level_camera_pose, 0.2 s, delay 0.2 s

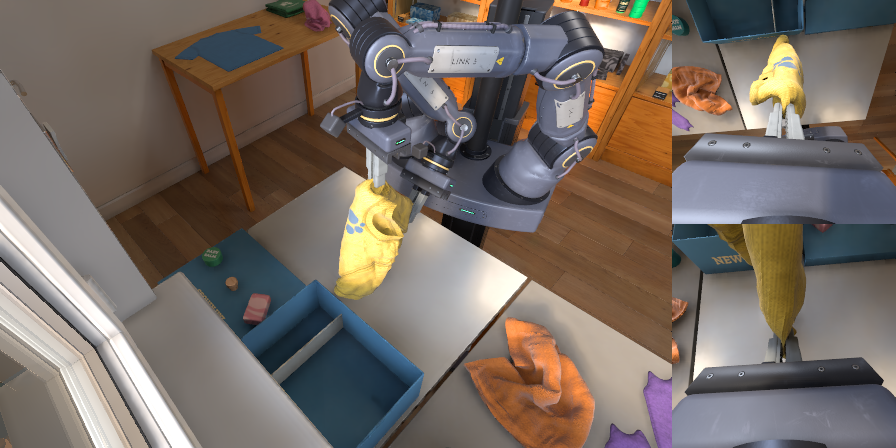R 127 665 648, -47 76 -45, -70 0 72, 4. L 45 456 543, 0 100 0, -54 0 84, 5. Base. Camera 814, -4 72 69, 100 6 0
R532666412453576455430500572004 L511614386500600500446500584005 B500500500

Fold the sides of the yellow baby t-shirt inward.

R537660417459582460430500572002 L510615386500600500471500596003
